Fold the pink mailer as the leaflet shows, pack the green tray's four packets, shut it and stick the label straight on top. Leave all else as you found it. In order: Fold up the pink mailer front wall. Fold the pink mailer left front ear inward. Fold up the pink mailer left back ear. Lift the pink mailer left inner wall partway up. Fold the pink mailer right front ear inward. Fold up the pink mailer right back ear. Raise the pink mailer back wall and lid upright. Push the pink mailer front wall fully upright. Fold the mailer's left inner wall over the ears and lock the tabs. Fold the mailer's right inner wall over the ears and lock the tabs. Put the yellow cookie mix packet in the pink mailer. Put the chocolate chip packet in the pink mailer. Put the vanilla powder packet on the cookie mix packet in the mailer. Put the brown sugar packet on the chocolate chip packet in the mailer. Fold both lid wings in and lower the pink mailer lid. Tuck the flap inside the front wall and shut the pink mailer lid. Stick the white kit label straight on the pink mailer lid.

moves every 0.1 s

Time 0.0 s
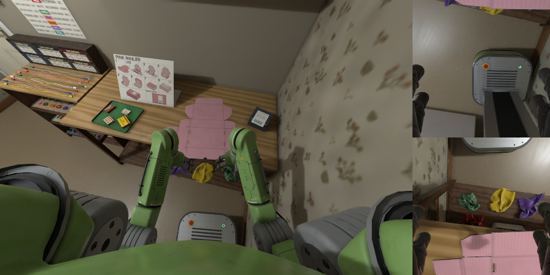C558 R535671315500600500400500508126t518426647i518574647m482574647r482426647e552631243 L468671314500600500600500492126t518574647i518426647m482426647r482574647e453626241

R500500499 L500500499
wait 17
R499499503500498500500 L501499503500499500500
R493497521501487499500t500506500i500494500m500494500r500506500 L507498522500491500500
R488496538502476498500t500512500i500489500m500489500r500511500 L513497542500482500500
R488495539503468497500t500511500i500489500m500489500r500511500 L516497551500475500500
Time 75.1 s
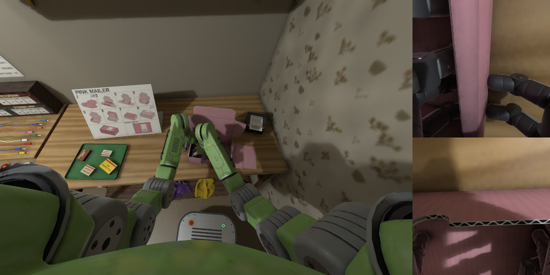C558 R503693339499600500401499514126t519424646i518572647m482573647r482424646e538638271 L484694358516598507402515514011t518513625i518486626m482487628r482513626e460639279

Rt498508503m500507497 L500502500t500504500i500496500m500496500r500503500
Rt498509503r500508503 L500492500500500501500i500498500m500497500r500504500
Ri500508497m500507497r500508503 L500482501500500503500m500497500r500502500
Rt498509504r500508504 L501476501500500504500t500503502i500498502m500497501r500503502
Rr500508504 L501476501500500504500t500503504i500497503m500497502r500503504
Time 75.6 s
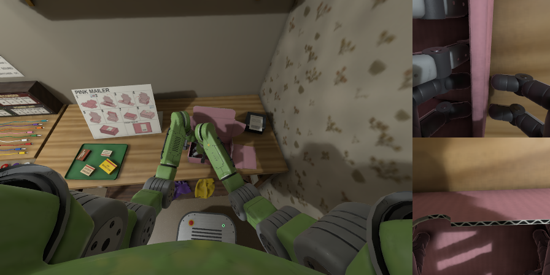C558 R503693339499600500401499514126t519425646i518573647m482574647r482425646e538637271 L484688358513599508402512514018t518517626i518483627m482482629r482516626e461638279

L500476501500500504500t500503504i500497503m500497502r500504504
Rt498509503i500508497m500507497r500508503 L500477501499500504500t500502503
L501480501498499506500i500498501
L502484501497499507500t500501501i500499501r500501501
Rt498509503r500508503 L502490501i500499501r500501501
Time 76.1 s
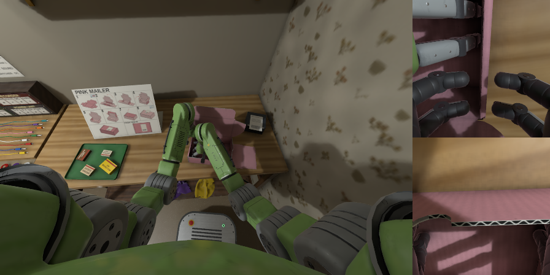C558 R503693339500600501401500514126t519426647i518574647m482574646r482426647e538638271 L484676358504600507401503513025t518521630i518480630m482480630r482520630e463634282

L500497502
Ri500508496
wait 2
Rr500508502
Rt497510503
Rm500507498 L499500501
hold
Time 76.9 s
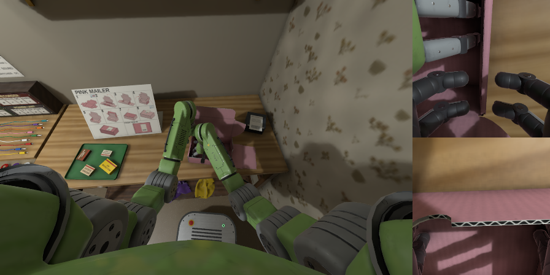C558 R503693339500600500401500514126t518426646i518574647m482574646r482426646e537637271 L483675358503600506401502513026t518521631i518479631m482480630r482521631e463634283

Ri500508496r500508503
hold
hold
Lt500494500i500505500m500505500r500495500
Ri500508497m500506496 L500501501
Li500505500m500505500r500495500
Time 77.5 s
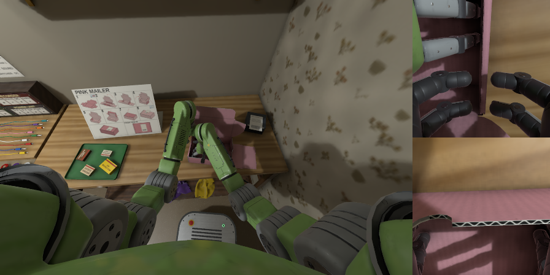C558 R503693339500600500401500514126t518426646i518574646m482574647r482426646e537638271 L483675358503600506401502513017t518516631i518483631m482483630r482517631e463634283

Lt500497500i500505500m500505500r500495500
Lt500498500i500505500m500505500r500495500
Lt500497500i500505500m500505500r500495500
Lt500497500i500505500m500505500r500495500
Lt500496500i500505500m500505500r500495500
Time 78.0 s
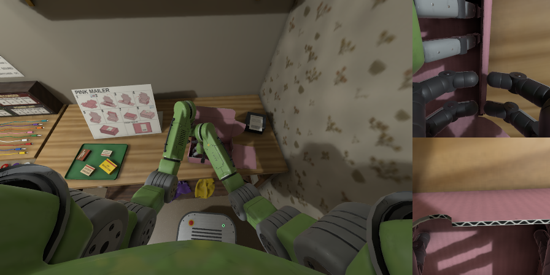C558 R503693339500600500401500514126t518426646i518574647m482575646r482426646e537637271 L483675358503600506401502513007t518512631i518490631m482490631r482510631e463634283

Lt500496500i500505500m500505500r500495500
Rm500505498 Lt500496500i500505500m500505500r500495500
Rt498510503 Lt500496500i500504500r500496500
Lt500495500
L500504501t500498498i500504498m500504497r500495497
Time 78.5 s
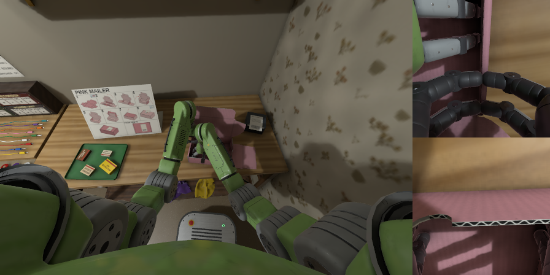C558 R503693339500600500401500514126t518426646i518574647m482575646r482426646e537637271 L483675358503600506401502513000t518507632i518494631m482493632r482506632e463634283

L500509501t500497497i500507496m500507496r500493496
Ri500507497m500505499 L500512501t500498498i500505497m500506497r500494497
Rt498511504 L500512501
Rm500504499 L499515501t500496499i500506497m500507496r500493496
Rr500508504 L499519501
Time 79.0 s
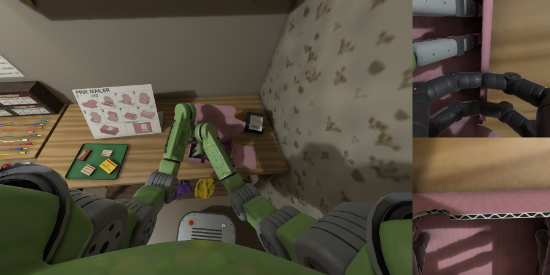C558 R503693339500600501401500514126t518425646i518576646m482577646r482426646e538638272 L484679359503600506401502513000t518506628i518494629m482494631r482505630e463635284

Ri500504498m500502499 L499520501499500501500
Rm500501499 Lm500508496
Ri500503498 L499518500i500509498m500509496r500492497
Rm500500499
Ri500502499 Lt500496501i500510498m500510496r500491497
Rm500499499r500508502 L499515500t500498503i500507501m500507499r500494500
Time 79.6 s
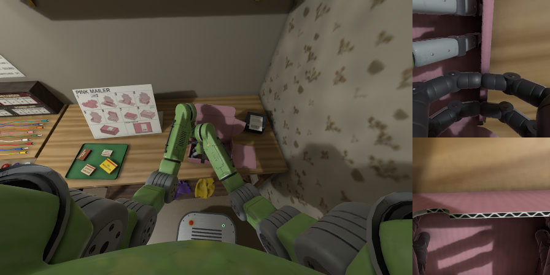C557 R503693340500600501401500514126t518425646i518576645m482576646r482426647e538638272 L484679359502600506401502513000t518506627i518494628m482494630r482505629e464635284

Rt499512504i500502500m500499500 L499509500t500513513i500490511m500491509r500510509
Ri500501500 L499505500t500531519i500473516m500471515r500532517
Rm500499502 L499501501t500539518i500463515m500463513r500541516
L497498501t500545515i500467509m500468508r500546513
Ri500500499 L498494501t500526504i500481503r500528503
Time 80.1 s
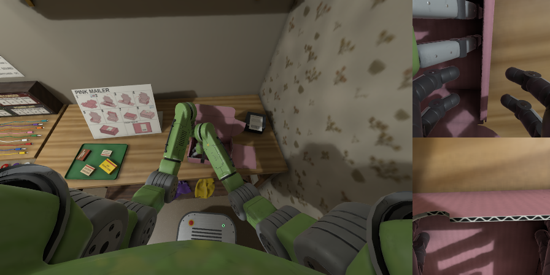C558 R502693339500600500401500514126t518425646i518576646m482576646r482425646e537637271 L483678358502600505401501513063t519541646i518462645m482461646r482540647e463634283

Ri500499500m500498501 L500487501t500506500r500508500
Rt499513504m500498500 L501487501t500497500r500498500
Rm500498500 L500489501
Rm500498500 L497491502
Rt499514504r500510503 L493494502t500499500
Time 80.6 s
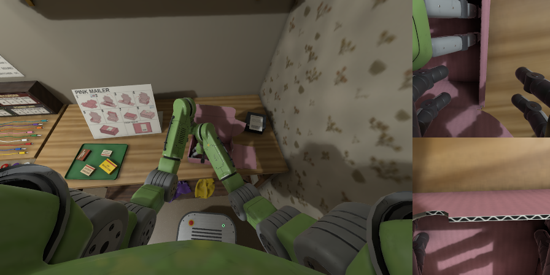C558 R502693339500600500401499514126t518425646i518575646m482575646r482425646e538637271 L483671358502600506401501513076t519547647i518454646m482454647r482547647e464632284

Ri500499501m500497501 L490497502
L488500502
Rr500510504 L488500502500500501500
Rt499515505i500498501 L488500502
Rr500511504 L488501502
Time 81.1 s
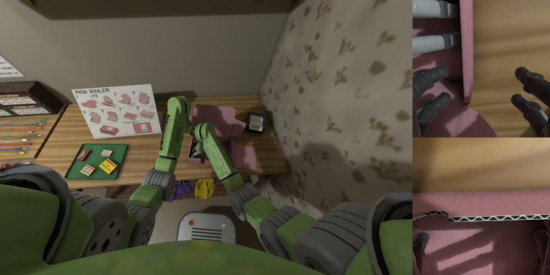C558 R503693339499600500401499514126t518424646i518575646m482575646r482425646e538637271 L477670358502600506401501513076t519546647i518454646m482454647r482547647e462632284

Rm500496501r500511504 L488501502
Rt499516505i500498501m500496502 L488500503500500501500
L490502502
Ri500497501r500512505 L495505501
L499507501
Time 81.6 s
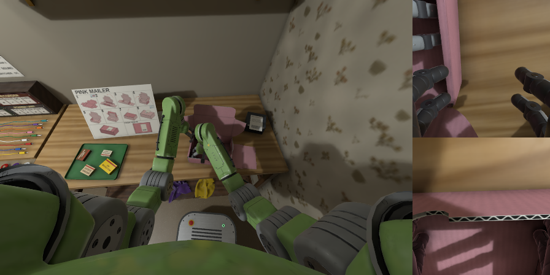C558 R503693339499600500401499514126t518425646i518575647m482574647r482425646e538638271 L471671359501600506401500513076t519546647i518454646m482454647r482547647e460632283

Rt499517505 L501507502
L501506501
Rr500513504
Ri500497501
Rt499517506
hold
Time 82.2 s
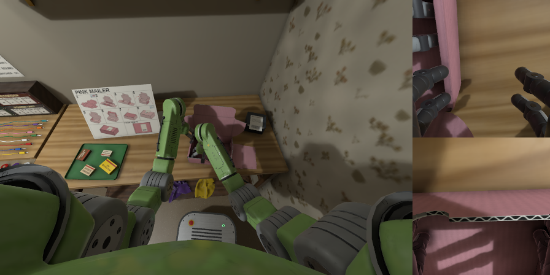C558 R503693339500600501401499514126t518425646i518575646m482574647r482425646e538638271 L471673359501600506401500513076t519546647i518454646m482454647r482547647e460633283

Ri500496501
Rt499517505 L501502501
Rr500513504 L501505501
L501509501
L501513501
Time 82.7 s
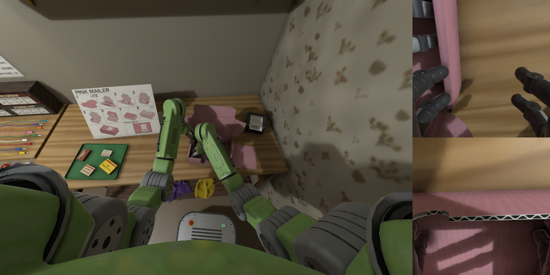C558 R503693339500600501401500514126t518425647i518574646m482574647r482426647e538637271 L472674359501600506401500513076t519546647i518455646m482454647r482547647e460633283

L500517501
L499520501
L498521501i500498504
L498521501
Rt500515504i500498501 L498523501
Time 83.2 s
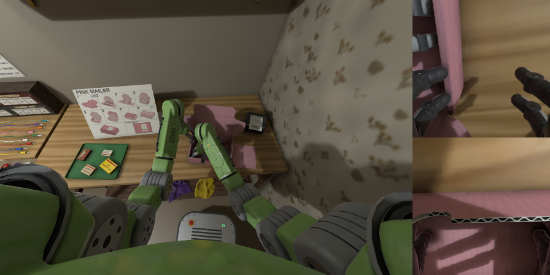C557 R503693340500600501401500514126t518426647i518573646m482574647r482427647e538638272 L472676361505600505401504514076t519546647i518455643m482454647r482547647e459634285

Rr500511503 L498524500i500498506
Li500498507
Ri500499501r500510503
Rt500514504 L499523500i500498508
Rm500498500
